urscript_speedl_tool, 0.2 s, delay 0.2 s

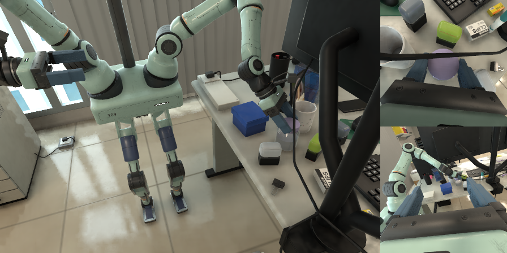R -288 236 559, 96 7 28, 27 7 -96, 94. L 292 523 636, 56 74 -36, -54 0 -84, 62. Camera 619, -5 63 78, 100 7 0

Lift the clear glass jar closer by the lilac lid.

speedl(in_tool([-0.109, 0.062, 0.200, 0.07, 0.04, -0.04]), a=5) # right
rq_move(0) # right
speedl(in_tool([-0.055, 0.061, -0.108, 0.00, 0.00, 0.00]), a=5) # left
rq_move(115) # left
